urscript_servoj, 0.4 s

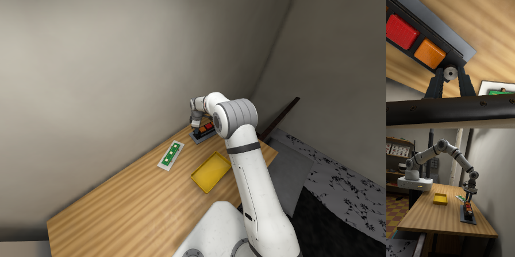R joints -61 54 74 0 53 -62, 385 573 963, 0 -1 -100, -84 -54 1, 23. Torso joints 606. Base. Head 45 50. Camera -22 204 1633, 46 45 -76, 71 -71 0
servoj([-1.0570, 0.9378, 1.2899, -0.0048, 0.9231, -1.0762])
rq_move(201)
set_torso([0.606])
set_base([0.000, 0.000, 0.0000])
set_head([0.7829, 0.8711])

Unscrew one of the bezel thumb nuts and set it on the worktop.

servoj([-1.0574, 0.9421, 1.2814, -0.0028, 0.9300, -1.9833])
rq_move(209)
